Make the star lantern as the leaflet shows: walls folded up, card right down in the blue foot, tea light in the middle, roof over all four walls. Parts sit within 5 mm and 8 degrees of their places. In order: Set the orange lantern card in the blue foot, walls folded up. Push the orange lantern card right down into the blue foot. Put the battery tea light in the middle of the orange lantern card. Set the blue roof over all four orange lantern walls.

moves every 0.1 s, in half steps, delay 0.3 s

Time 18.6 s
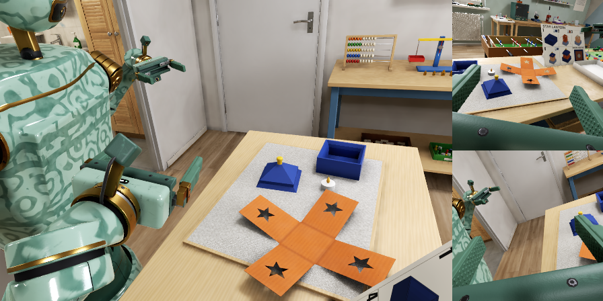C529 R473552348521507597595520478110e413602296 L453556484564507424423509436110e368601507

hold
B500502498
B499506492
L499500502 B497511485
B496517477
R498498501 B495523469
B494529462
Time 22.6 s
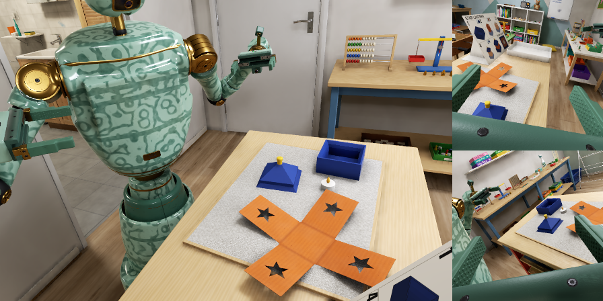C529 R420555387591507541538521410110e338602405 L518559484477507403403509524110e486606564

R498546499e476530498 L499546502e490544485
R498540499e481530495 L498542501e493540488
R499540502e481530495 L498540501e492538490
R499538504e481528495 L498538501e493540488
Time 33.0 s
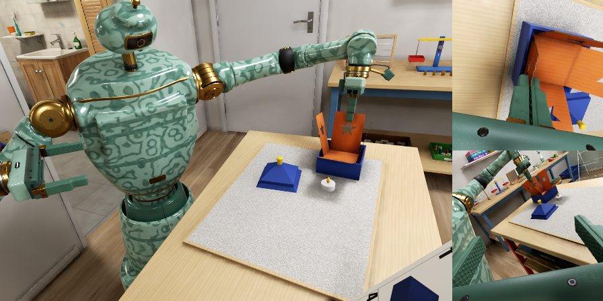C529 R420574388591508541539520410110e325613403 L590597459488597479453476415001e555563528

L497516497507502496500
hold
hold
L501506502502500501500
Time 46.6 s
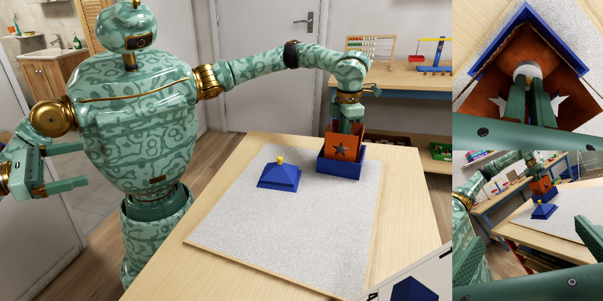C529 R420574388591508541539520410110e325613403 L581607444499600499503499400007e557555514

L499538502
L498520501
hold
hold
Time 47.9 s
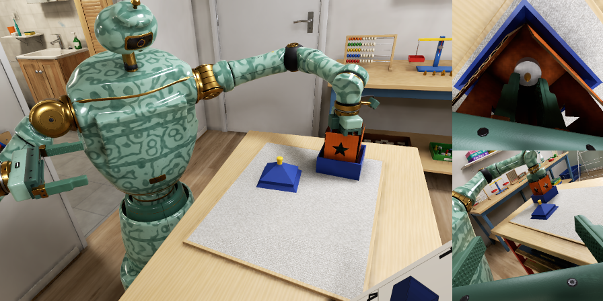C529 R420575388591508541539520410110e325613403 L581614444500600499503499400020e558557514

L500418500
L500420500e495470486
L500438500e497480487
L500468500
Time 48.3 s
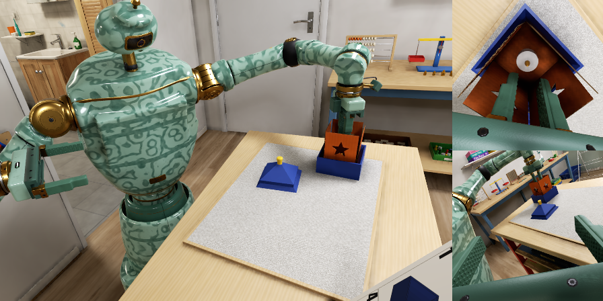C529 R420574388591508541539520410110e325613403 L581598444500600498502498400024e557552513

hold
hold
hold
L462498494502502486506
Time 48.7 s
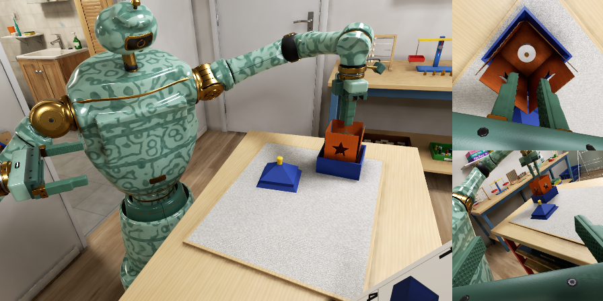C529 R420574388591508541539520410110e325613403 L581590444500600498502498400024e556549512

L425498486501504473510
L406496481499506467500
L408498481498506468504
L410502482498504468500
L409506484498504468504e498480470
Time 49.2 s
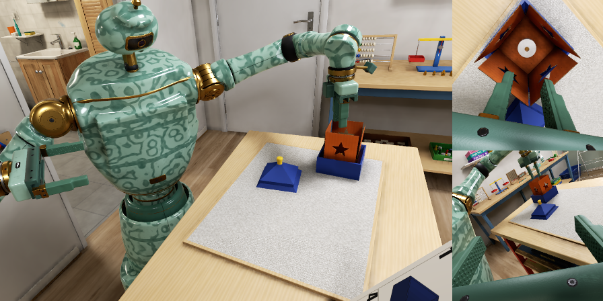C529 R420574388591508541539520410110e325613403 L571590443513599499501499400034e556549514

L407510483500506469500e498474454
L409516484500506469504
L410520482500506471500
L410524482500504471504
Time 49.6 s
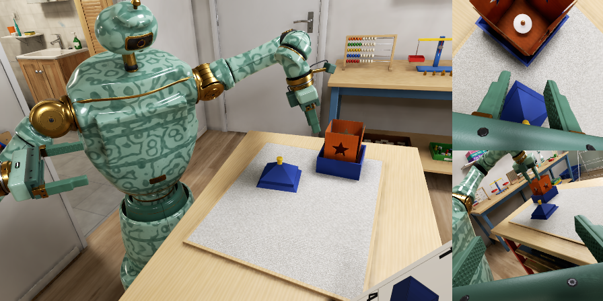C529 R420574388591508541539520410110e325613403 L555591440533594497498498400042e555546511

L410526482500504471500
L415524485500506471500
L444516491498504483500
hold
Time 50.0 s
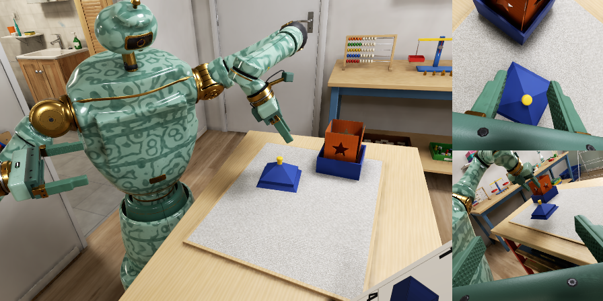C529 R420574388591508541539520410110e325613403 L536595437553585496494499400050e552537495

L498502501500500500500
hold
hold
hold
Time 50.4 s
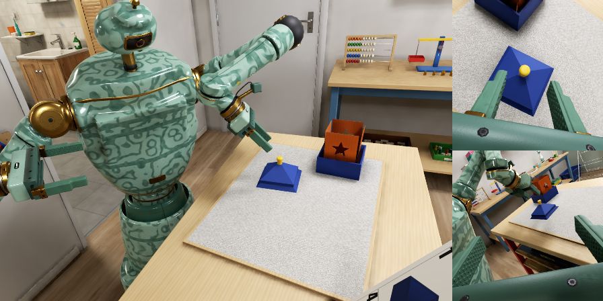C529 R420574388591508541539520410110e325613403 L525599435564577493491499400050e545532478

hold
L500498500
Le505506503
L501498502
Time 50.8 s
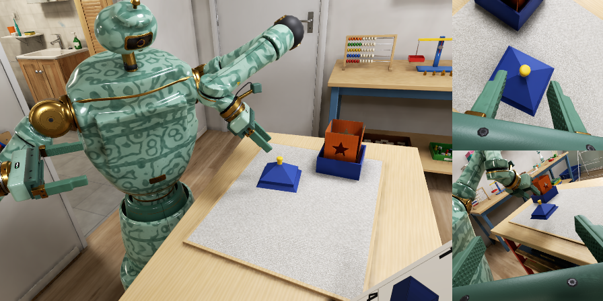C529 R420574388591508541539520410110e325613403 L525599435564576494491499400050e545532477

L501498502
hold
hold
L512522501500500500497
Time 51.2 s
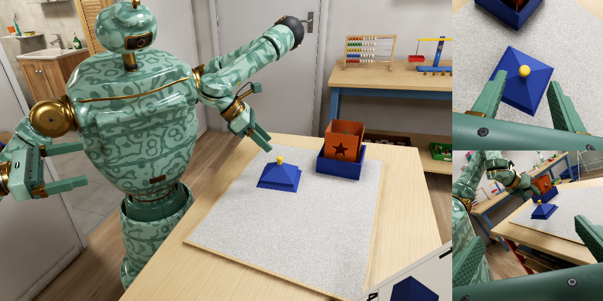C529 R420574388591508541539520410110e325613403 L525599435564576494491499400050e546532478

L524546502500500500495
L531558502
L529552501500500500487e522542504
L525540500e517536505
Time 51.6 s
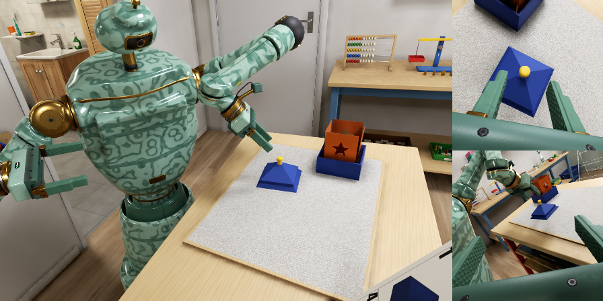C529 R420574388591508541539520410110e325613403 L527601435564576494491499400045e547535478

L520530501e512520507
L512514501
L504504501
hold
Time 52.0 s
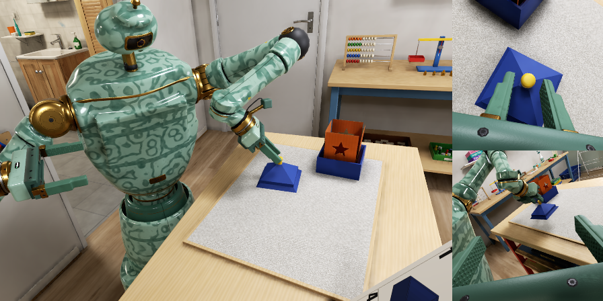C529 R420574388591508541539520410110e325613403 L533612434564577494491500400032e550541479

L500500500500500500468
hold
hold
L499498502
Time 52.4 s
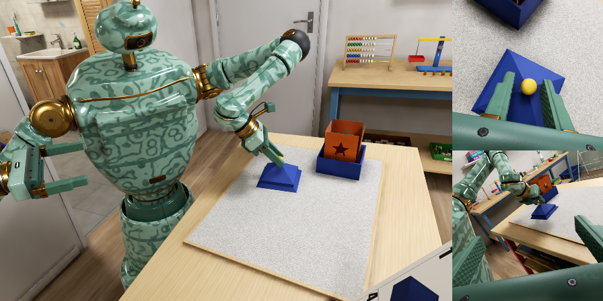C529 R420574388591508541539520410110e325613403 L534613434564576494491499400028e551542479

hold
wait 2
L500464500
L504428501499500502500
L512408503499502502500
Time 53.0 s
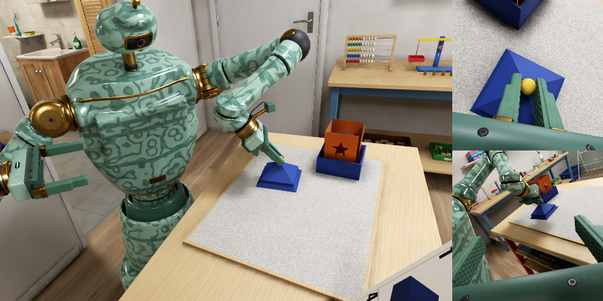C529 R420574388591508541539520410110e325613403 L534613434564576494491499400017e551542479

L524410504e498466562
L534408505501504498500
L540406507501504498500
L543402509501506498500
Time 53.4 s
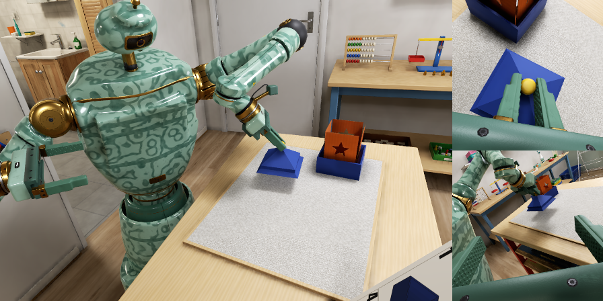C529 R420574388591507541539520410110e325613403 L536597435563577493490499401017e550534489

L545402508500506500500
L549416509500506500500e494492554
L553438510501506498500
L555468511501506498500
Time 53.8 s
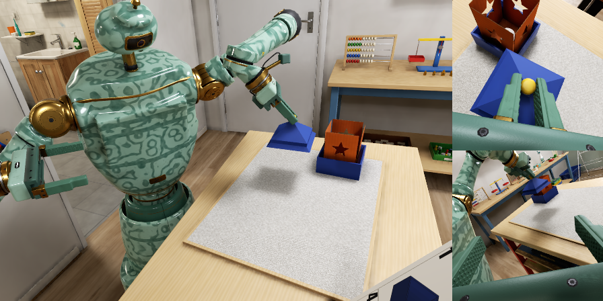C529 R420574388591507541539520410110e325613403 L545577436563577490486499401017e548529503

L556494509501506498500
L563522511499508498500
L567538512499510498500
L547532511
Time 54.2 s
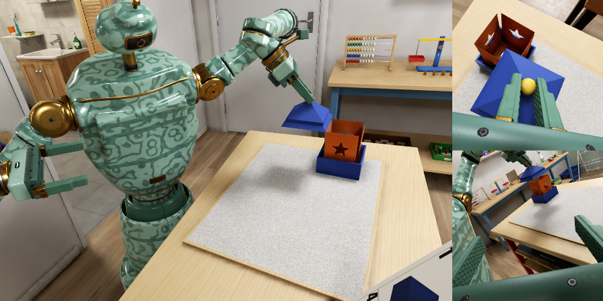C529 R420574388591508541539520410110e325613403 L556569438562577488481500402017e549531512

hold
hold
hold
hold
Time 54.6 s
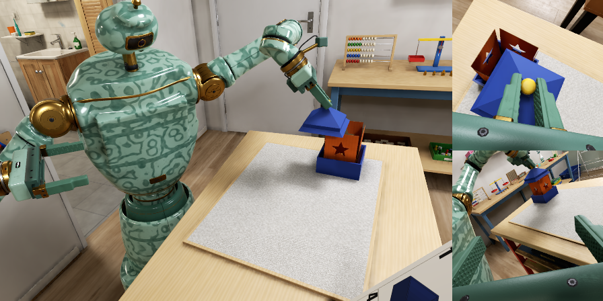C529 R420574388591508541539520410110e325613403 L566574439562577484477499403017e552539517

hold
L527502509
L553506520
L567510526e509546529
L564510523e508544525
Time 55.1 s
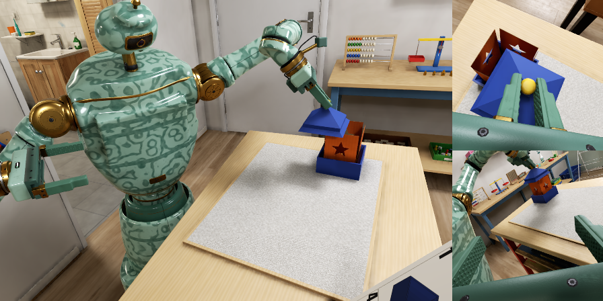C529 R420574388591507541539520410110e325613403 L567574440562577485477499403017e552540518

L551510518
L536508514
L518516509
L505526503
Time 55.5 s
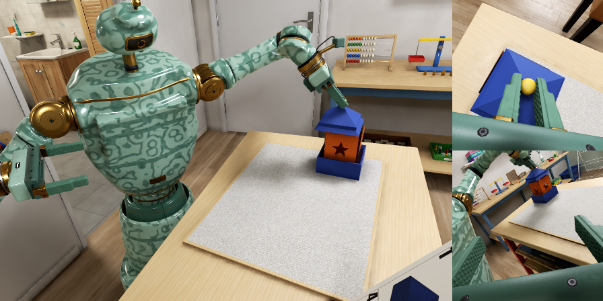C529 R420574388591508541539520410110e325614403 L580576444562577484477499403017e553548524

L498530499
L496526499
L496522501
L498524501
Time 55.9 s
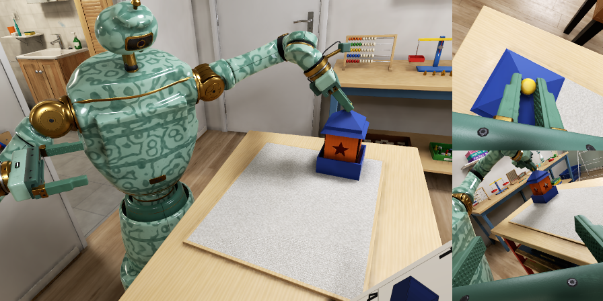C529 R420574388591508541539520410110e325614403 L583581445563576484477499403017e554552525

L502512501
hold
hold
hold
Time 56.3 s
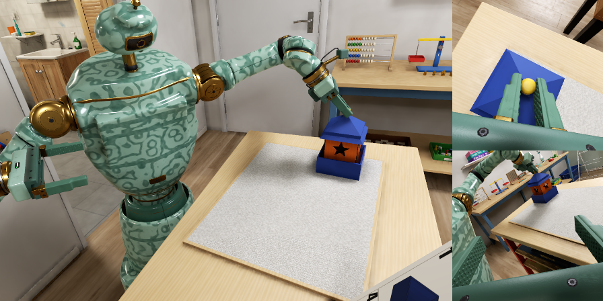C529 R420574388591508541539520410110e325614403 L582584445563576484477499403017e554553525

L502508501501500502523
hold
hold
hold
L484480504500500500507
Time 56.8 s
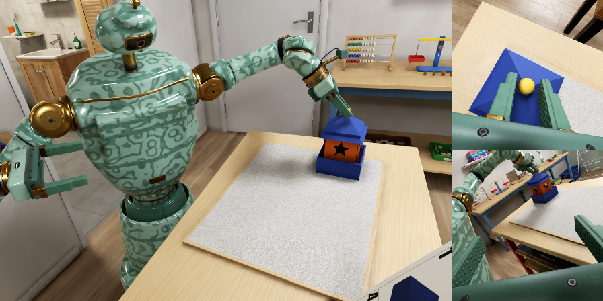C529 R420575388591508541539520410110e325614403 L582584445563576484477499403039e554553525

L462452509
L445432512500500500507
L438424514
L438424514500498500506e486454496
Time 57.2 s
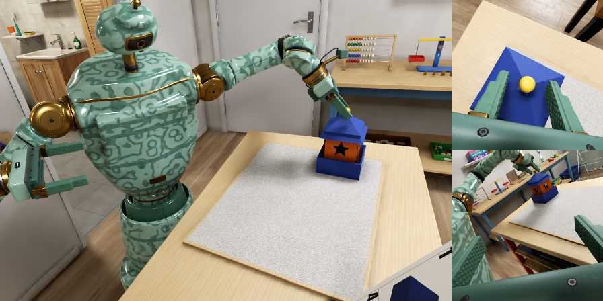C529 R420574388591508541539520410110e325614403 L580581445562577484477499403047e554551525

L441424513
L452442510
L474470505
L493492502
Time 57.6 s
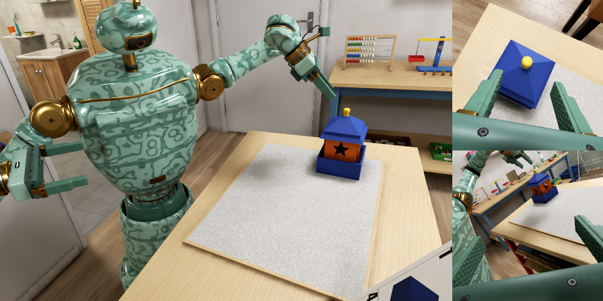C529 R420574388591508541539520410110e325613403 L567565448563576485477499403060e551542525

hold
hold
hold
hold
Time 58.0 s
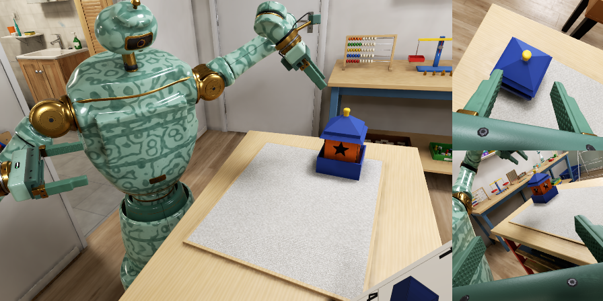C529 R420574388591508541539520410110e325613403 L564562449563576485477499403060e550539525

hold
hold
hold
hold
hold
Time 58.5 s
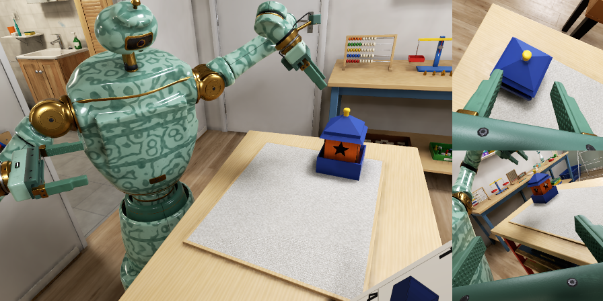C529 R420574388591508541539520410110e325613403 L564562449563576485477499403060e550539525

hold
hold
hold
hold
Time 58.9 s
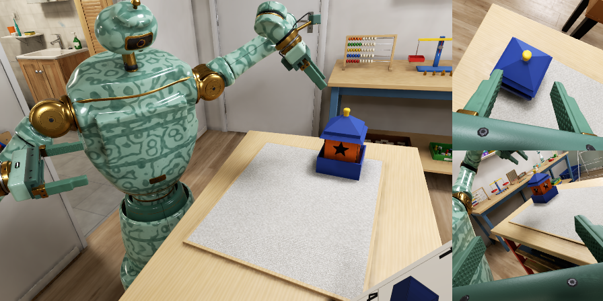C529 R420574388591508541539520410110e325613403 L564562449563576485477499403060e550539525

hold
hold
hold
hold
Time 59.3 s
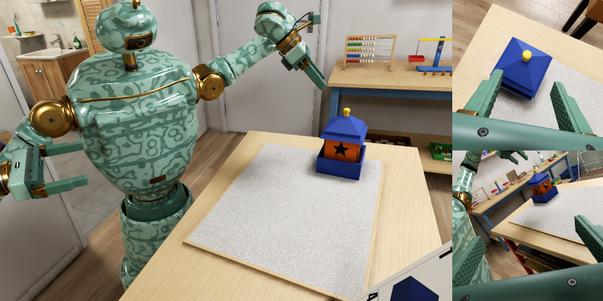C529 R420574388591508541539520410110e325613403 L564562449563576485477499403060e550539525

done
